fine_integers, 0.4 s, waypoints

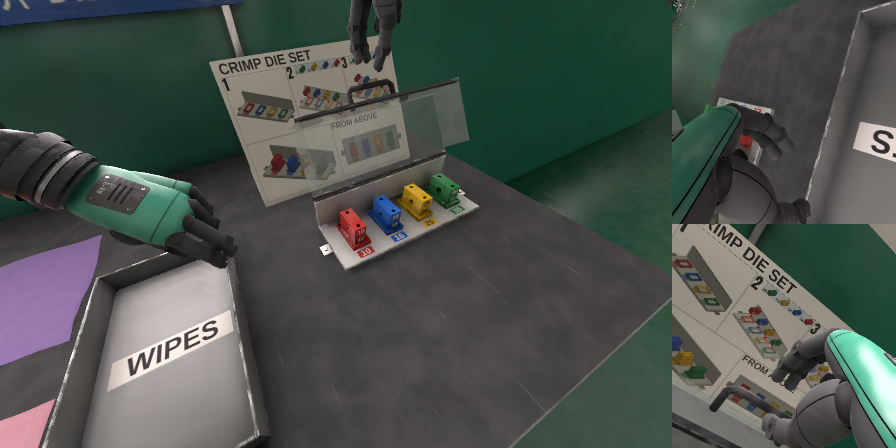R 676 58 266, 7 6 -100, 78 61 9, 31, tips 15 24 124, 24 69 125, 6 70 125, -10 40 66, -21 39 59. L 370 257 101, 26 0 -97, 0 100 0, 48, tips 15 -15 124, 24 -78 126, 7 -78 125, -10 -41 66, -21 -39 60. Base. Head 12 28. Camera 224 19 341, 68 18 -71, 20 -98 -6
67629,5836,26611,13585,27924,1264,3077,1475,2383,12433,2396,6940,12540,634,6978,12502,-989,4009,6587,-2129,3939,5915,36967,25667,10063,30,28770,58,4812,1542,-1507,12432,2386,-7808,12561,668,-7830,12532,-989,-4058,6581,-2104,-3866,5953,0,0,0,2101,4877

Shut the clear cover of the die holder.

67803,5901,24737,13581,27922,1275,1068,1527,3403,12233,2348,6328,12443,633,6409,12403,-996,4031,6506,-2103,3940,5921,36948,25647,10076,31,28769,60,4855,1552,-1439,12404,2384,-7862,12566,666,-7835,12528,-991,-4056,6593,-2074,-3870,5957,9,12,-1,2098,4877
